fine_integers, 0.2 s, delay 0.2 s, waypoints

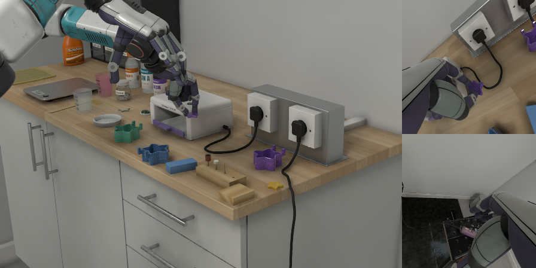R 497 1 342, 0 0 -100, 100 0 0, 93, tips 15 -10 122, 21 103 119, 4 105 123, -13 105 119, -28 101 98. L 469 498 115, -2 -3 -100, -63 -78 4, 0, tips 23 -53 116, 21 -84 123, 7 -36 87, -9 -32 81, -18 -32 72. Camera 720 -1047 627, -12 93 -34, 99 12 -3
49709,135,34163,-22205,-22219,16,9310,1482,-972,12204,2128,10338,11906,394,10507,12291,-1256,10536,11947,-2838,10149,9843,46936,49832,11531,29292,-10375,-206,0,2261,-5287,11581,2103,-8417,12259,659,-3643,8710,-910,-3180,8095,-1798,-3209,7174

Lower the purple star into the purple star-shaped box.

49681,159,34154,-22206,-22222,15,9310,1481,-970,12204,2128,10337,11907,393,10506,12291,-1256,10535,11947,-2838,10148,9843,45601,51885,11630,29463,-9987,-324,80,2269,-5524,11451,2069,-8133,12272,636,-3638,8788,-916,-3174,8077,-1776,-3238,7270
